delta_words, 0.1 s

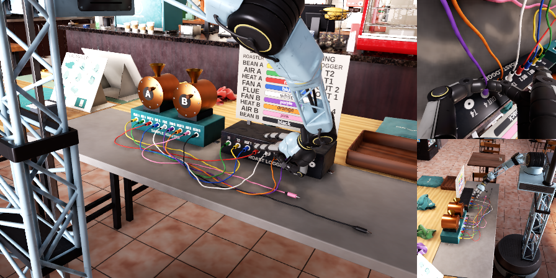R 279 541 1178, -19 72 67, -69 -58 43, 0, tips 0 -14 157, 30 108 170, 0 10 159, -30 111 168. Base. Camera 586, 1 36 93, 100 -3 0

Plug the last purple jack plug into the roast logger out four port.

R right 9 up 2 away 12 tipaway 0 close 1t500516489i500501499m500473481r500492505
